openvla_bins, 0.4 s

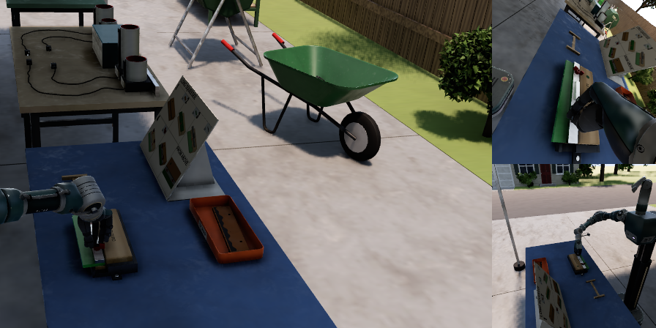R -402 202 1670, -8 90 43, -4 -43 90, 0, tips 10 43 122, 20 41 121, 5 58 127, -13 56 122, -27 49 110. Base. Camera 999, 8 -90 -43

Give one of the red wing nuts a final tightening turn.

128 127 130 123 179 153 0 128 128 128 128 128 128 128 128 128 128 127 127 128 128 128 128 128 128
